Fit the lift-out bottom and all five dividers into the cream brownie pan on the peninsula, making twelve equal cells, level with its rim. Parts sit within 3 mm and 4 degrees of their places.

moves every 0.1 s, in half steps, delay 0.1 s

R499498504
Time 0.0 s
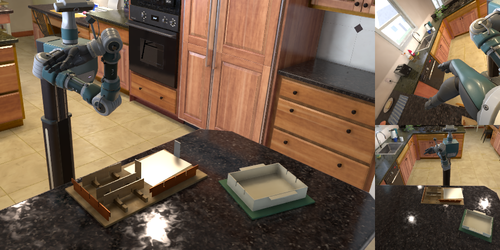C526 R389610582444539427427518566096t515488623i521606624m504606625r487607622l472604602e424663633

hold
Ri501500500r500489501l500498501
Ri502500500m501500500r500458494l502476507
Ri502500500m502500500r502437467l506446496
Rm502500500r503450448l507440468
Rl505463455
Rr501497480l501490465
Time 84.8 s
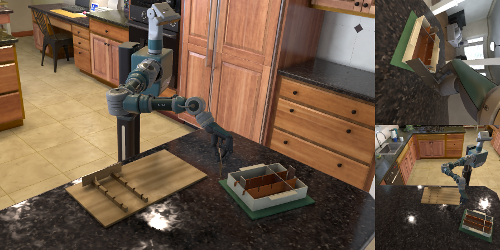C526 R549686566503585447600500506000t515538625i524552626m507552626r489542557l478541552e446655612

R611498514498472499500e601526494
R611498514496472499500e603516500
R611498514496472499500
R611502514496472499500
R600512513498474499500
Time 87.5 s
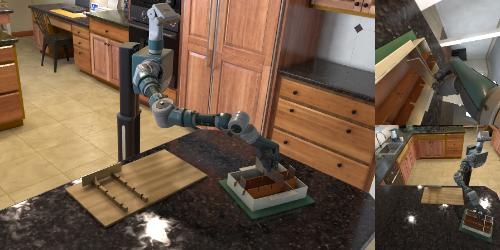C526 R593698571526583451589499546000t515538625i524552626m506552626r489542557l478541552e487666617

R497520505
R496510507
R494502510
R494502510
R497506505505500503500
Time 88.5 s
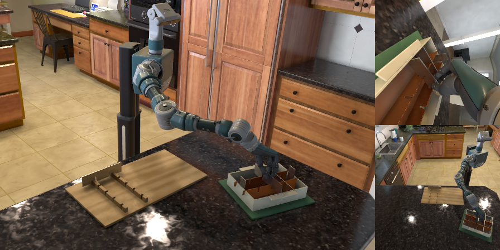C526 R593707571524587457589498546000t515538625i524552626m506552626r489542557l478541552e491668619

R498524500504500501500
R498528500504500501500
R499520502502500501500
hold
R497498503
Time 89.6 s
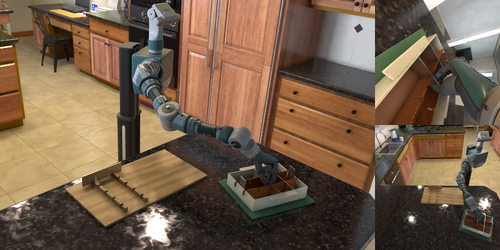C526 R593713570523589460589498546002t515536625i524554626m506553626r489542557l478541552e493670621

Rt500498500i500502500m500502500
Rt500495500i500506500m500506500r500500501l500500501
Rt500492500i500510500m500510500r500499504
Rt500495500l501497503
Rl500499503
Rr500500502
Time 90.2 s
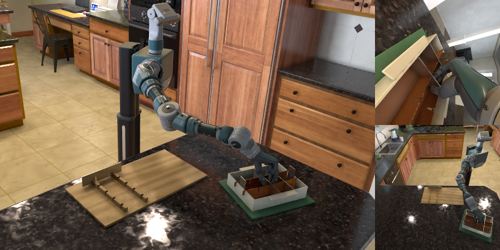C526 R593713570523589460589498546019t515529625i524564626m506563626r490541561l478540554e493670621

Rr500500502l500500502
Ri499500499
Rr500500502l501500502
Rr500500502
Rr500500502l501500502
R497494505
R497480505r500499501
R497462505l500499501
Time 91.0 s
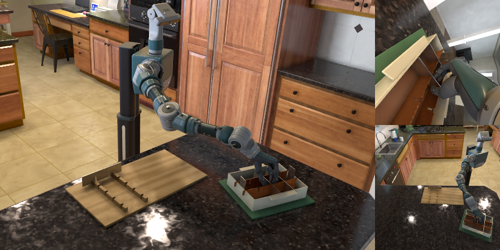C526 R593712570523589460589498546020t515529625i523564625m506564626r490541565l479540559e493670620

R497440505r500499501
R493424506500502500500e499466494
R482418519500512500500e469464483
R465422533500522500500
R451444545498528500500
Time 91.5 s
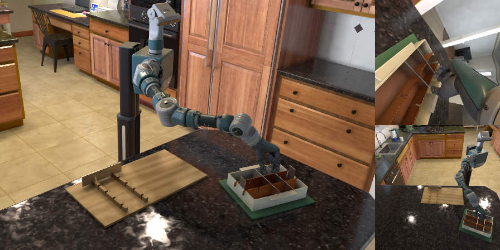C526 R591696572520589458591498541020t515529625i523564625m506564626r490540566l478539560e486662616

R445466553498532500500
R445486554500534500500
R445496554500534500500
R450502549500532502500
R455504544500528502500
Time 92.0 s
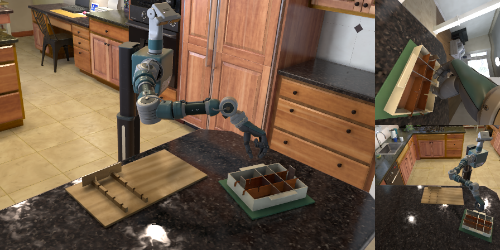C526 R576690584507588452599499513020t515529625i523564625m506564626r490540566l478539560e468660612

R465510533500522500500
R475516525500516500500
R487512514
hold
R497498505
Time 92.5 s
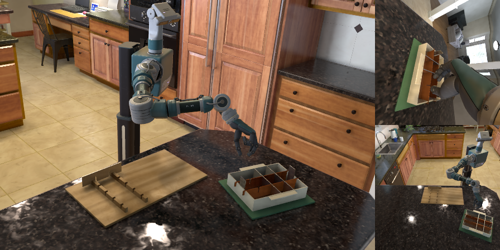C526 R569693590500588452600499498020t515529625i523564625m506564626r490540566l478539560e464660612

hold
B500500499
B499501494
B498502485
R499498502 B497504473
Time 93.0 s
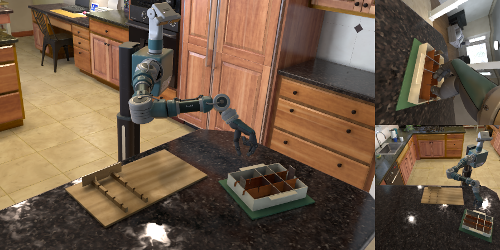C526 R568693589499588452600500498020t515529625i523564625m506564626r490540566l478539560e462660612

B496506461
B494508450
B493509441
B493511433
B492512426
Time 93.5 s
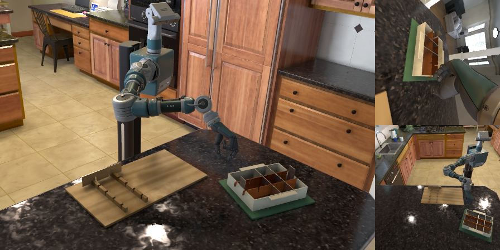C526 R540693577491588453598500481020t515529625i523564625m506564626r490540566l478539560e437660618

B492513422
B491513419
B491513418
B491513418
B492513420
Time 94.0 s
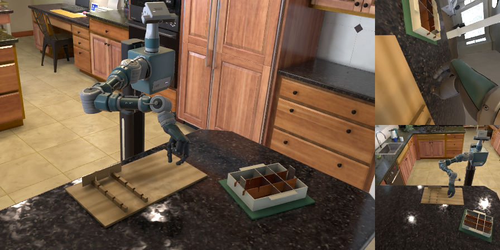C526 R488693567478588457589500454020t515529625i523564625m506564626r490540566l478539560e401660636

B492512424
B493511430
B493510438
B494508447
B495506458
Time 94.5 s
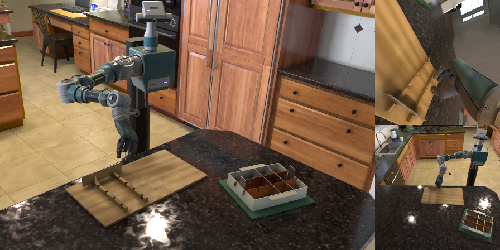C526 R442693571468588464574500433020t515529625i523564625m506564626r490540566l478539560e376660659

B497505468
B498503480
B499501491
hold
hold
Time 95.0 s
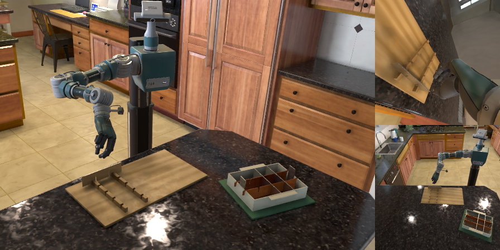C526 R427693575465588467569500427020t515529625i523564625m506564626r490540566l478539560e370660665

hold
R501496504500502500500
hold
R501498504
hold
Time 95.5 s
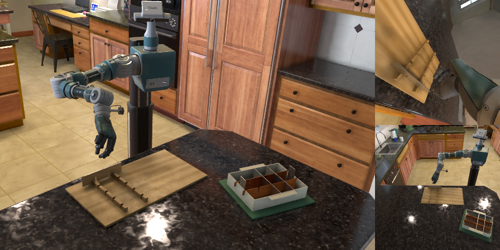C526 R427693575465588467568500427020t515529625i523564625m506564626r490540566l478539560e370660665

hold
R500514502
R500530502
R501542504
R501540504
R501540504
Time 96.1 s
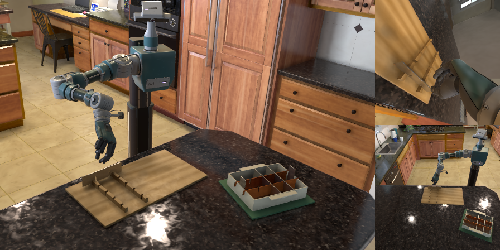C526 R427700575465588467568500427020t515529625i523564625m506564626r490540566l478539560e369662666

R501540504
R501540504
R500538502
R501534504
R501528504
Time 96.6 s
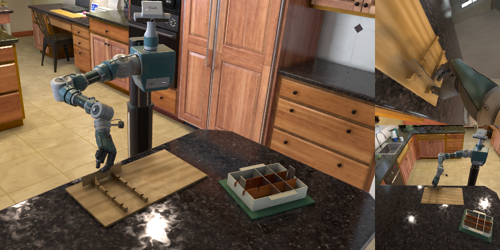C526 R427711575465588467568500427020t515529625i523564625m506564626r490540566l478539560e369664666

R501516504
hold
hold
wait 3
R502498501
hold
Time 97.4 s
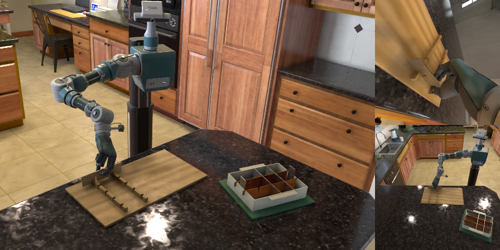C526 R427713575465588467568500427020t515529625i523564625m506564626r490540566l478539560e369665666

R502498501
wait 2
Rt500507499i500496500m500494499
hold
Rt500506500m500494500
Rt500504500i500496500m500495500
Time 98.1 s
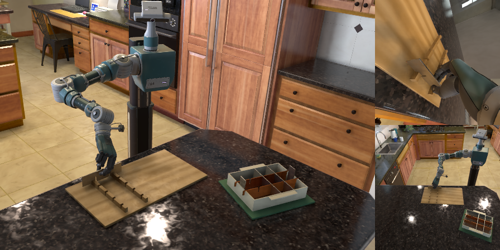C526 R427713575465588467568500427010t515535624i523561625m506559625r490540566l478539560e370665666

Rt500503500m500495500
Rt500504500i500496500m500495500
Rt500504500i500496500m500495500
Rt500499500i500496500m500500499
Ri500496500m500500499
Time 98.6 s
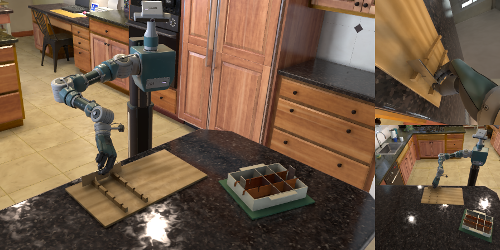C526 R427713575465588467568500427002t515538625i523555625m506553626r490540566l478539560e370665666

Ri500495500
Rt500507498i500500499m500496499r500500499
Rt500511497i499499498m500495498r500500497l501501498
hold
Ri499497499r500500497l501501497
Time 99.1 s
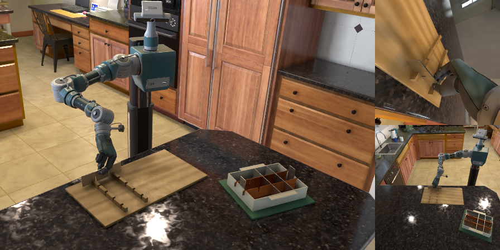C526 R427713575465588467568500427000t515539624i523554625m507553625r490540564l479539558e370665666

Rt501507498m499495498r500500497
Rr500500497l500500498
Rr500500497l500500498
R500488502
R500472502t501508498i500498499r500501498l500501498
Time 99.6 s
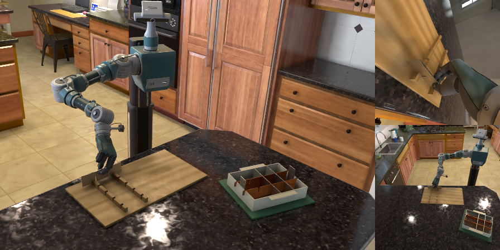C526 R427712575465588467568500427000t515539624i523553625m506553625r490540560l479540555e370665666

R500448502500500500500
R503430503
R495418497500498500500r500501498l500501498
R484412485500492500500
R468420469500486500500
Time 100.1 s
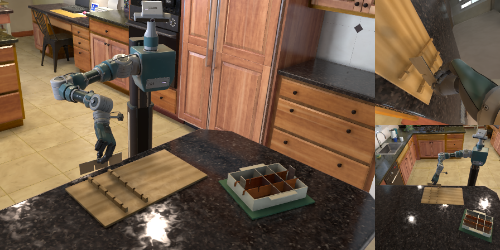C526 R426695573466588467570500428000t516539625i524555625m506552625r490541557l478541552e370661666

R451438452498480500500
R438462439499476502500
R432480432499472502500e519490483
R435492436498472500500e526498479
R441494442496476501500e534500471
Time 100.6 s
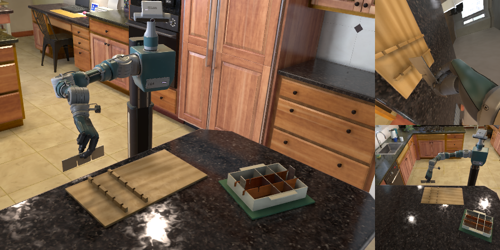C526 R411686557474588460584500445000t516539625i524555625m506552625r490541557l478542552e373659662

R452498454499480502500e540502472
R463496466499484502500e540498472
R477498481498490500500e530500478
R490498494e516500488
Rt499507497m500495497r500501500e507500494
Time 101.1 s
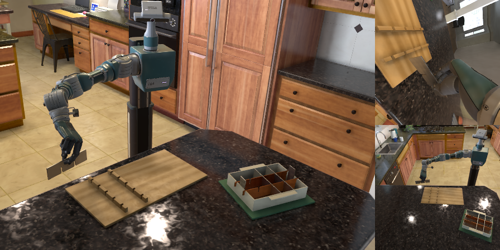C526 R403687549479587456590499456000t516539625i524555625m506552625r490541557l478542552e380659657

R501496504499500502500
hold
hold
B500499503
B500498510
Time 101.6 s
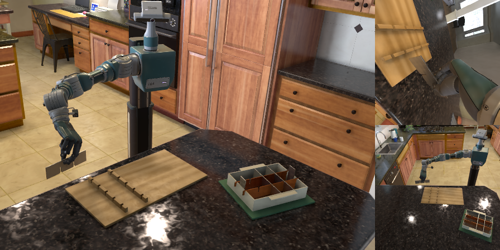C526 R403686548478587456590500456000t516539624i524554625m507552625r490542557l478542552e380659657

B501496520
B502494532
B502492543
B503490553
B503489560
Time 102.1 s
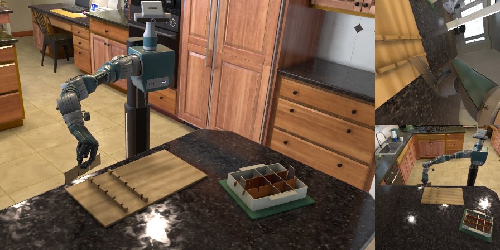C526 R427687541484587454594500467000t516539624i524554625m507552625r490542557l478542552e391659646

B504488567
B504487574
B504485579
B504484582
B505484584
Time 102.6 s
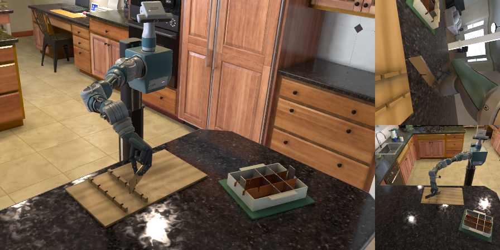C526 R481686536497587451600500493000t516539624i524554625m507552625r490542557l478542552e419659628

B505485584
B505485582
B504486579
B504486575
B504487570
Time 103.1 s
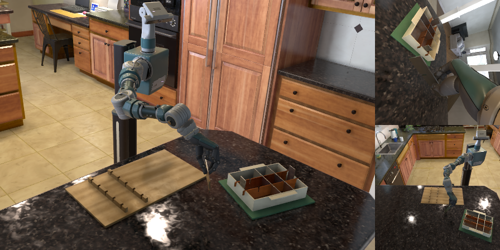C526 R540686547511587452597500522000t516539624i524554625m507552625r490542557l478542552e453659617

B503488563
B503490554
B502492545
B502494535
B501496524
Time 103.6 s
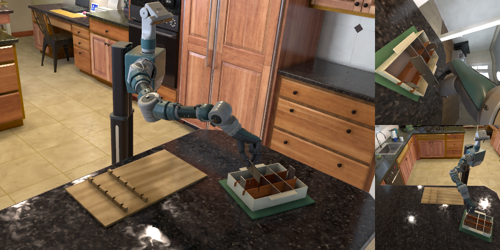C526 R575686563520587455592500540000t516539624i524554625m507552625r490542557l478542552e477659616

B501498513
hold
hold
hold
R499498502496494501500
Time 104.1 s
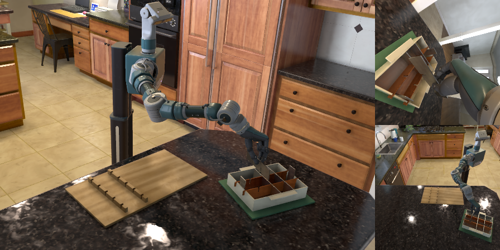C526 R579686565521587455591500542000t516539624i524554625m507552625r490542557l478542552e480659616

R499500502493488504500
R498516500489486507500
R498536500489486507500
R496546501493490504500
R497540503
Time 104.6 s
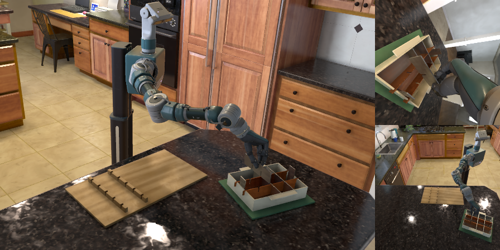C526 R579693564522585451586507551000t516539624i524554625m507552625r490542557l478542552e481661617

R497524503
R497508505
hold
hold
hold
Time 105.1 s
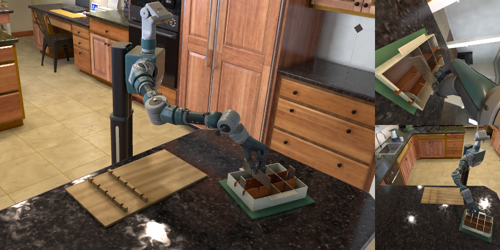C526 R579696564522584451586507551000t516539624i524554625m507552625r490542557l478542552e481662617

hold
hold
R498496507
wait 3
R499506502
R499514502500498498500
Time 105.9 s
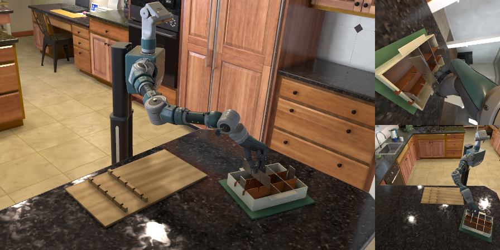C526 R579696565522584451586507551000t516539624i524554625m507552625r490542557l478542552e480662617

R499522502
R497526503
R497520505
R496510507
R494500510
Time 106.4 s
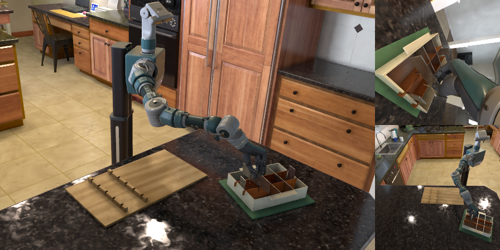C526 R579702564523584451585507552000t516539624i524554625m507552625r490542557l478542552e480665617

R494500510
R497506505505500503500
R500514500510500506500
R502518500509500504500
R500520500507500502500
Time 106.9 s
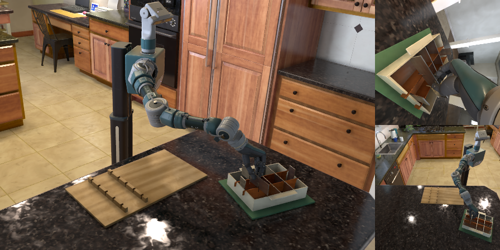C526 R579705565521587455585506552000t515539624i524554625m507552625r490542557l478542552e483665618

R496520501504500501500
R496520501504500501500
R498526500505500503500
R500528502
R499520502
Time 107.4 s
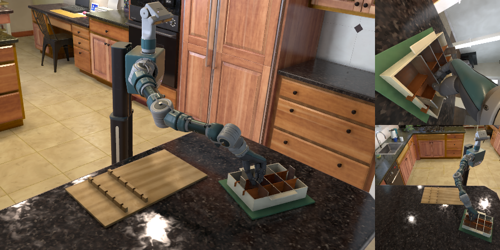C526 R579711564520589459585505553000t516539624i524554625m507552625r490542557l478542552e488667620

hold
hold
hold
Rt500504499i500499500m499497499
Rt500499500i500499500m500499500
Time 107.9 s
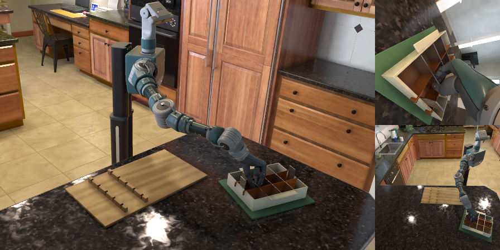C526 R579713564520589459585505553000t516539624i524555625m507552625r490542557l478542552e488667620

Ri500501500m500501500
R499498504t500498500i500502500m500502500
Rt500498500i500503500m500503500
Rt500497500i500503500m500503500
Rt500497500i500503500m500506500r500500502l500499501
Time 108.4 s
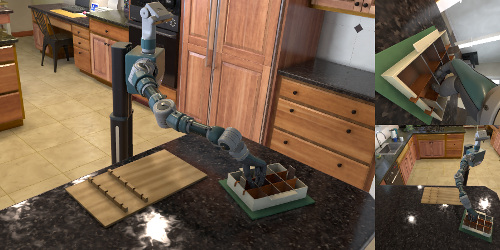C526 R579713564520589459585505553006t516536624i524558625m507555625r490542557l478542552e488667620

Rt499498500i500503500r500499504l500500503
Rt499498500m500504500r500499503l501498505
Rr500497504l501499503
Rr500498504l500500502
Rl500500502
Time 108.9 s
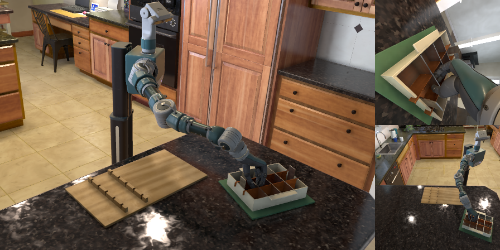C526 R580713564520589459585505553013t515533624i524560625m507561625r490539563l478540556e488667620

R497484505r500500502
R497464505l500500502
R497436505r500501501
R497412505r500501501l500500501
R497420505r500501501l501499501
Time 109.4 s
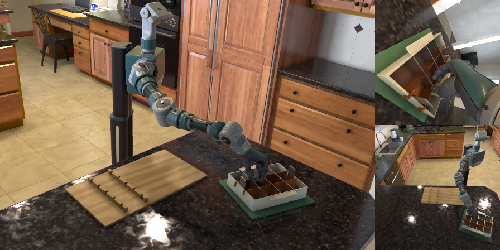C526 R580702564520589459585505553013t515533624i524560625m507561625r490540565l478540559e488663620

R497456505
hold
hold
hold
hold
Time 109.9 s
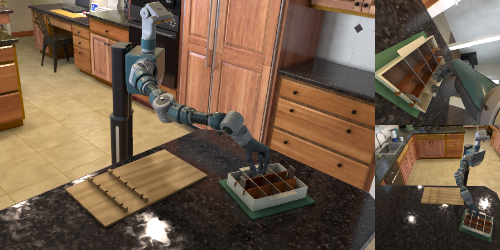C526 R580697564520589459585505553013t515533624i524560625m507561625r490540566l479539559e489661620

hold
R495498505
hold
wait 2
R498480507t500497500i500503500m499503500
R496458507t500491500i500509500m499509500e506476501
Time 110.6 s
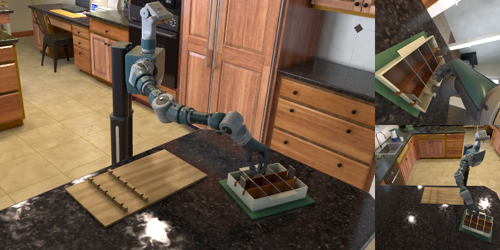C526 R579697564519589459585505553013t515533624i524561625m507561625r490540566l479539559e488660619

R492436510t500486500i500514500m500514500
R485424516t500483500i500517500m500517500
R474418527t500485500i500515500m500515500
R460420541t500490500
R446440556502500500500
